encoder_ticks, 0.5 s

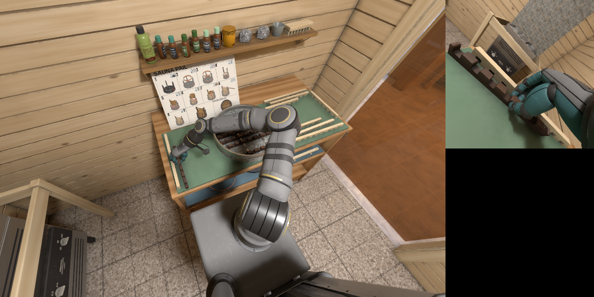R joints 47 74 64 105 -22 34 -80, 437 175 36, -1 20 -98, -1 98 20, 8, tips 13 28 104, 20 49 106, 5 49 105. Torso joints 521. Base. Head -22 56. Camera 5 132 721, 51 -21 -83, -37 -93 0
2581,2890,2778,3246,1795,2433,1138,8,13,28,104,20,49,106,5,49,105,521,0,0,2048,1798,2689

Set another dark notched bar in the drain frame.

2588,2875,2790,3253,1801,2441,1146,0,15,43,98,18,41,103,4,43,102,521,0,0,2048,1798,2689
